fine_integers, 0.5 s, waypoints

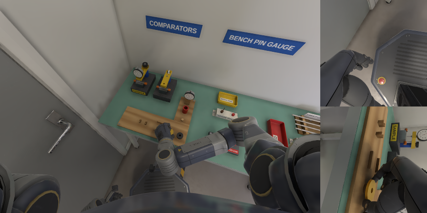R 340 -68 872, 40 -53 -74, 80 60 0, 22, tips 16 21 124, 15 72 125, 6 43 71, -10 40 63, -21 39 57. L 37 211 596, -38 -56 -74, -59 -47 66, 96, tips 15 12 123, 21 -106 124, 4 -106 125, -13 -107 122, -28 -104 102. Base. Head -4 58. Camera 100 -5 1513, 53 -4 -85, -7 -100 0
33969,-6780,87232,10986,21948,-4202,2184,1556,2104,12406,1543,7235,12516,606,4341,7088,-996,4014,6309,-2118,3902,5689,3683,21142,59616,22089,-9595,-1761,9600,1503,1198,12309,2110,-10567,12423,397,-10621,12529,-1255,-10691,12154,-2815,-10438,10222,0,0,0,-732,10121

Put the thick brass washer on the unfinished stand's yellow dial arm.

35682,-6933,90773,10692,22074,-4086,635,1556,3403,12206,1618,5964,12239,608,4347,6584,-983,4109,5757,-2085,3985,5297,3666,21152,59614,22093,-9598,-1758,9600,1501,1195,12310,2112,-10562,12425,397,-10616,12531,-1257,-10691,12154,-2815,-10435,10223,-10,-3,1,-730,10109
